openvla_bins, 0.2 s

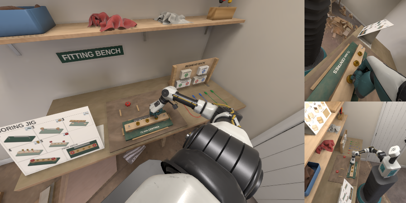R 23 111 751, -1 69 72, -93 25 -26, 0, tips 21 43 81, 18 42 122, 6 43 74, -10 40 66, -22 39 60. Base. Head -42 46. Camera 700, 0 -69 -72

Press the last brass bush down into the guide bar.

123 117 118 129 126 129 0 128 128 128 128 128 127 128 128 128 128 128 128 128 128 128 128 128 128 128 128
